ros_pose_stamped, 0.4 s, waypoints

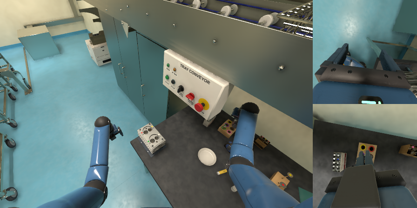R 654 -532 146, 43 -26 -86, -52 -85 0, 7. L 559 275 47, 15 -2 -99, 58 -81 11, 94. Base. Camera 110 0 859, 68 0 -73, 0 -100 0
right_pose: {position: {x: 0.6538, y: -0.5322, z: 0.1457}, orientation: {x: 0.929, y: -0.263, z: 0.253, w: 0.071}}
right_gripper: {position: 0.0069}
left_pose: {position: {x: 0.5595, y: 0.2754, z: 0.0468}, orientation: {x: 0.949, y: 0.307, z: 0.068, w: 0.034}}
left_gripper: {position: 0.0940}
base: {forward: 0.0000, left: 0.0000, turn_left: 0.000}

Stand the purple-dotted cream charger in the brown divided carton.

right_pose: {position: {x: 0.5561, y: -0.6489, z: 0.1599}, orientation: {x: 0.941, y: -0.218, z: 0.253, w: 0.059}}
right_gripper: {position: 0.0002}
left_pose: {position: {x: 0.5593, y: 0.2751, z: 0.0471}, orientation: {x: 0.949, y: 0.307, z: 0.068, w: 0.034}}
